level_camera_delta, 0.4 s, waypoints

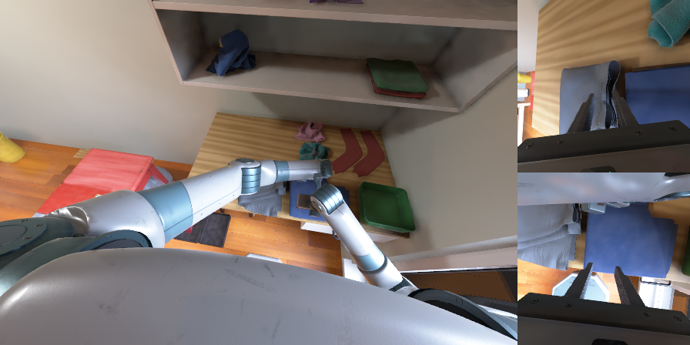R 208 720 267, 4 97 25, 98 0 -17, 50. L 132 785 474, -47 80 38, 87 50 3, 40. Base. Head 10 58. Camera 1642, 0 85 53, 100 0 0

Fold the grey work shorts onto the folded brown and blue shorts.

R500500500 L512435504485509470500 B500500500
